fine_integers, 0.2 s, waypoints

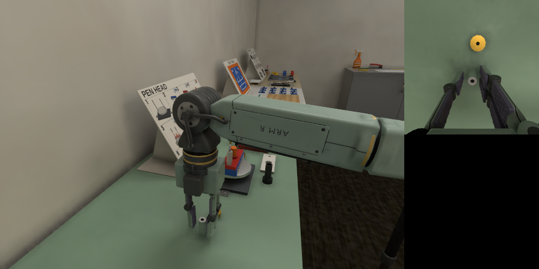R 802 176 834, 0 0 -100, -97 25 0, 31. Camera 761 541 1186, 9 -92 -38, -100 -9 -2
80211,17602,83431,19171,-24858,-23,3140

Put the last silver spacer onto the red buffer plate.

80200,17602,83407,19275,-24771,-27,44
